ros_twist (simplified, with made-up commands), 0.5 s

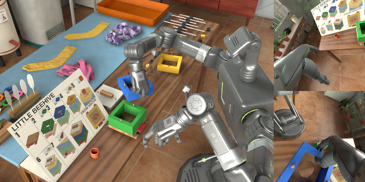R 486 -146 159, 9 -28 -96, -32 90 -29, 16, tips 15 31 124, 23 62 125, 7 62 125, -10 42 56, -22 41 51. L 444 245 266, 0 0 -100, -100 0 0, 96, tips 15 12 123, 23 -106 124, 6 -106 125, -10 -40 66, -21 -39 60. Base. Camera 586 841 1050, -6 -74 -67, -100 8 0

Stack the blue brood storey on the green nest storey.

right_twist: {linear: {x: 0.020, y: 0.100, z: 0.009}, angular: {x: 0.01, y: 0.00, z: 0.70}}
right_gripper: {position: 0.001}
right_thumb: {thumb_x: 0.000, thumb_y: 0.000, thumb_z: 0.000}
right_index: {index_x: 0.000, index_y: 0.000, index_z: 0.000}
right_middle: {middle_x: 0.000, middle_y: 0.000, middle_z: 0.000}
right_ring: {ring_x: 0.000, ring_y: 0.000, ring_z: 0.000}
right_little: {little_x: 0.000, little_y: 0.000, little_z: 0.000}
left_twist: {linear: {x: 0.000, y: 0.001, z: 0.000}, angular: {x: 0.00, y: 0.00, z: 0.00}}
left_gripper: {position: 0.096}
left_thumb: {thumb_x: 0.000, thumb_y: 0.000, thumb_z: 0.000}
left_index: {index_x: 0.000, index_y: 0.000, index_z: 0.000}
left_middle: {middle_x: 0.000, middle_y: 0.000, middle_z: 0.000}
left_ring: {ring_x: 0.000, ring_y: 0.000, ring_z: 0.000}
left_little: {little_x: 0.000, little_y: 0.000, little_z: 0.000}
cmd_vel: {linear: {x: 0.000, y: 0.000}, angular: {z: 0.000}}
